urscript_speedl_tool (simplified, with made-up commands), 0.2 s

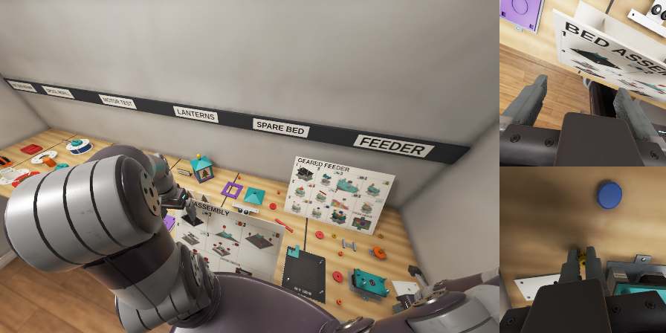R 517 750 75, 0 100 -1, -100 0 4, 12. L -245 512 303, -1 100 1, 100 1 -9, 94. Base. Camera 1584, 0 69 73, 100 0 0

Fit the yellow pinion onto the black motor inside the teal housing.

right: speedl(in_tool([-0.010, -0.007, -0.121, 0.01, 0.00, -0.39]), a=5)
right: rq_move(255)
left: speedl(in_tool([0.000, 0.000, 0.000, 0.00, 0.00, 0.00]), a=5)
left: rq_move(0)
set_base([0.000, 0.000, 0.00])
